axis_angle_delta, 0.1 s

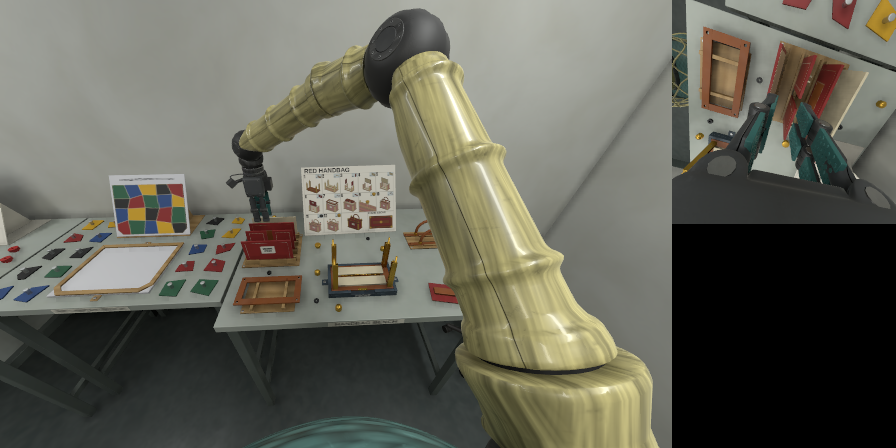R 825 55 215, -4 1 -100, 98 -21 -4, 28. Base. Camera 134 -23 649, 78 -21 -59, -26 -97 0

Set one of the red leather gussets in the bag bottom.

position: 2.3 3.3 -1.8; rotation: 1.00 -0.08 -0.04 0.3
base: 0.0 0.0 0.0
